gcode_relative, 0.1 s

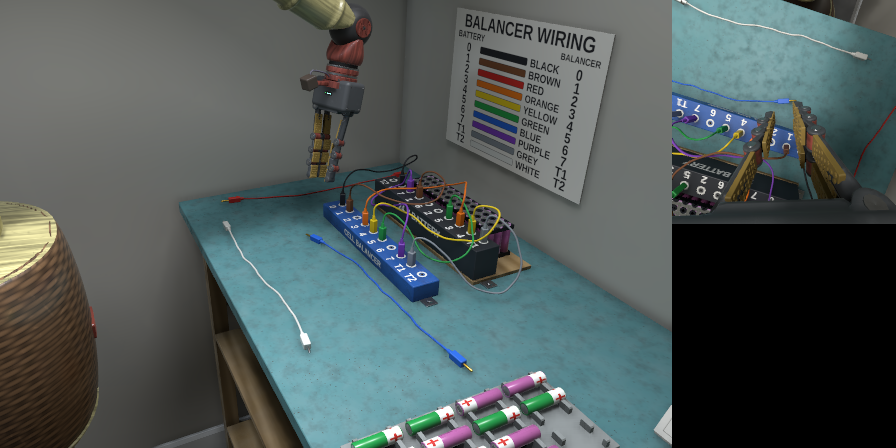R 676 99 153, -25 -9 -96, -34 94 0, 25. Base. Camera 239 -877 576, 38 80 -45, 90 -43 0

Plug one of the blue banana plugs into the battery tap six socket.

G91 G1 X-1.9 Y-1.7 Z0.5 A0.9 B-1.6 C6.6 S25.4
